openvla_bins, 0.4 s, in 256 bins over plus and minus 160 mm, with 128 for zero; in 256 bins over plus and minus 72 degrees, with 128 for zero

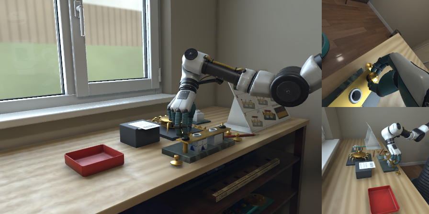R 80 83 827, 1 98 18, -46 16 -87, 23, tips 17 28 124, 24 66 125, 7 66 125, -10 40 58, -22 41 53. Base. Camera 317, -2 -98 -18

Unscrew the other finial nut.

128 128 128 128 128 128 70 128 128 128 128 128 128 128 128 128 128 128 128 128 128 128 128 128 128
